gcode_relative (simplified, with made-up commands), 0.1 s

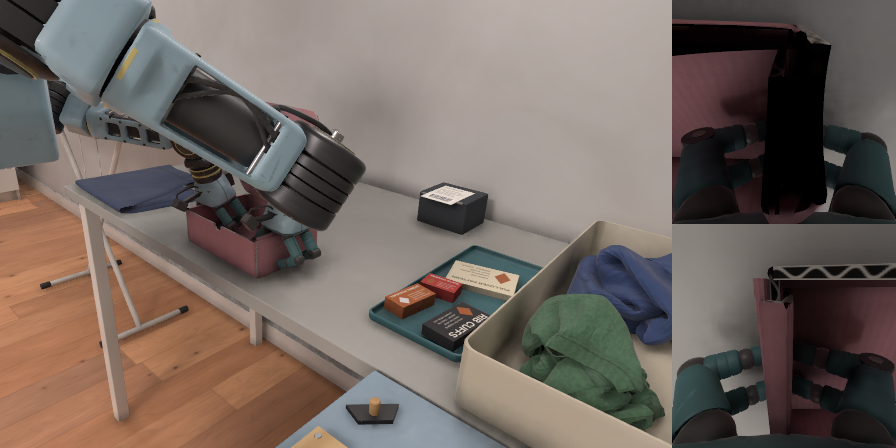R 458 -100 -4, 0 -1 -100, 1 100 -1, 7, tips 19 -12 106, 19 12 106, -19 12 106, -19 -11 104. L 480 108 -1, 29 -1 -96, -1 100 -2, 3, tips 19 11 107, 19 -8 105, -19 -9 108, -19 10 108. Base. Camera -69 -676 404, 70 61 -38, 67 -74 5

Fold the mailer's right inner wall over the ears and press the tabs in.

T1 G91 G1 X0.0 Y0.0 Z0.0 A0.0 B0.0 C0.0 S0.5
T2 G91 G1 X0.0 Y0.0 Z0.0 A0.0 B0.0 C0.0 S0.0
